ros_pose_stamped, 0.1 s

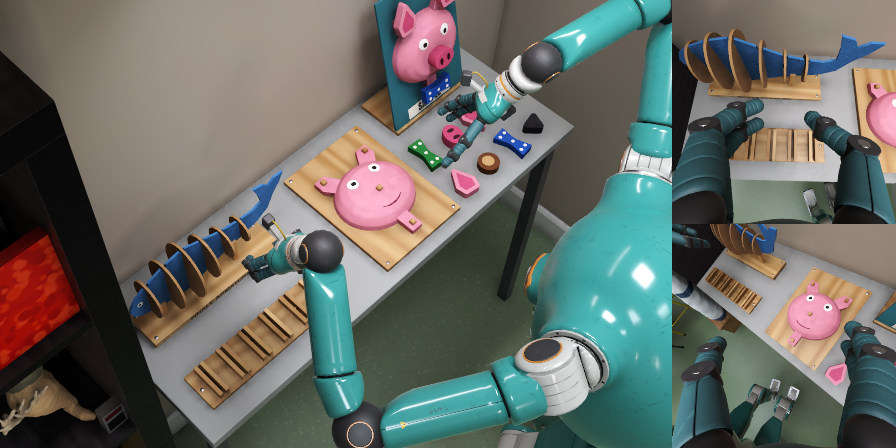R 430 -154 285, 53 40 -75, 37 -90 -22, 126, tips 0 -75 146, 12 74 147, -12 74 147. L 634 204 216, 60 -21 -77, -32 -95 0, 45, tips 0 32 145, 12 -30 147, -12 -31 147. Base. Camera 77 1021 1778, 25 -50 -83, -89 -46 0
right_pose: {position: {x: 0.4300, y: -0.1542, z: 0.2848}, orientation: {x: -0.925, y: -0.144, z: -0.310, w: 0.165}}
right_gripper: {position: 0.1261}
right_thumb: {thumb_x: 0.0000, thumb_y: -0.0749, thumb_z: 0.1456}
right_index: {index_x: 0.0115, index_y: 0.0736, index_z: 0.1467}
right_middle: {middle_x: -0.0115, middle_y: 0.0736, middle_z: 0.1467}
left_pose: {position: {x: 0.6337, y: 0.2044, z: 0.2163}, orientation: {x: 0.928, y: -0.152, z: 0.335, w: 0.057}}
left_gripper: {position: 0.0449}
left_thumb: {thumb_x: 0.0000, thumb_y: 0.0317, thumb_z: 0.1453}
left_index: {index_x: 0.0115, index_y: -0.0300, index_z: 0.1469}
left_middle: {middle_x: -0.0115, middle_y: -0.0306, middle_z: 0.1466}
base: {forward: 0.0000, left: 0.0000, turn_left: 0.000}

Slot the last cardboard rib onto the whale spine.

finished: true
